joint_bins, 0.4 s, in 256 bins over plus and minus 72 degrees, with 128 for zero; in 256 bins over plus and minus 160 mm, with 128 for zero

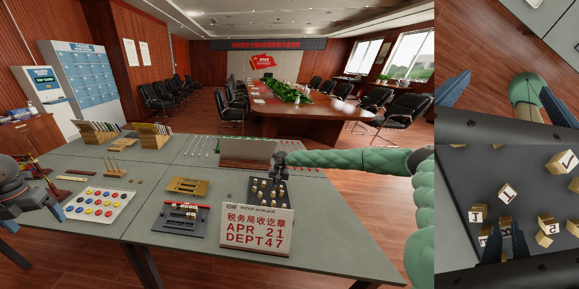R joints 89 69 -115 93 -92 64 -126, 726 -582 53, 0 0 -100, 49 87 0, 15. L joints 103 78 -104 125 -89 87 -134, 594 430 293, 0 0 -100, 0 -100 0, 110. Torso joints 755. Camera 149 -26 741, 84 -25 -48, -28 -96 0

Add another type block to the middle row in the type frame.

137 129 128 136 130 137 140 0 128 128 128 128 128 128 128 255 126
